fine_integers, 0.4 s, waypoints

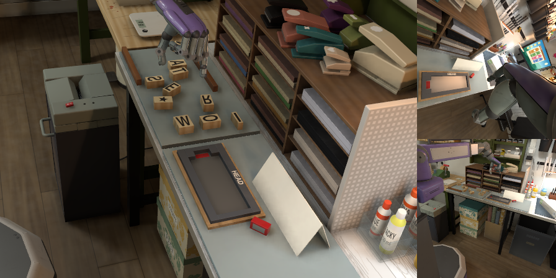R 539 -387 1057, -19 -14 -97, 57 -82 0, 48, tips 15 2 122, 15 93 122, 7 36 87, -9 32 78, -18 32 71. Base. Camera 78 -1211 1613, 43 66 -61, 87 -49 8
53948,-38656,105719,29074,9060,-3517,4798,1510,167,12207,1523,9282,12152,651,3648,8691,-866,3179,7818,-1843,3225,7079,0,0,0

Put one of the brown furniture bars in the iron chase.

59093,-31769,101274,28301,11243,-2653,2701,1509,1513,12210,1513,7532,12310,641,3636,8727,-874,3169,7806,-1780,3242,7065,17,1,0
